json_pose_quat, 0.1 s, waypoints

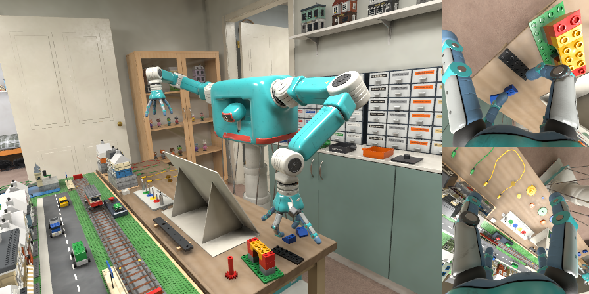R 332 -396 1153, 0 1 -100, 0 100 1, 126, tips 0 -73 123, 72 0 123, 0 72 123, -72 0 123. L 359 543 840, 1 -1 -100, 100 8 0, 44, tips 0 30 112, 96 0 109, 0 -27 111, -94 0 110. Base. Camera 907 1039 1269, -55 -81 -22, -82 57 -8
{"right": {"position": [0.332, -0.396, 1.153], "rotation": [0.000, -0.001, 1.000, 0.005], "gripper": 0.126, "thumb": [0.000, -0.073, 0.123], "index": [0.072, 0.000, 0.123], "middle": [0.000, 0.072, 0.123], "ring": [-0.072, 0.000, 0.123]}, "left": {"position": [0.359, 0.543, 0.840], "rotation": [0.005, 0.677, 0.736, -0.002], "gripper": 0.044, "thumb": [0.000, 0.030, 0.112], "index": [0.096, 0.000, 0.109], "middle": [0.000, -0.027, 0.111], "ring": [-0.094, 0.000, 0.110]}, "base": [0.000, 0.000, 0.000]}

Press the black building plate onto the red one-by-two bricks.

{"right": {"rotation": [0.000, 0.000, 1.000, 0.000]}, "left": {"position": [0.358, 0.543, 0.835], "rotation": [0.008, 0.680, 0.733, -0.003], "gripper": 0.040, "thumb": [0.000, 0.027, 0.111], "middle": [0.000, -0.024, 0.109], "ring": [-0.097, 0.000, 0.108]}, "base": [0.000, 0.000, 0.001]}
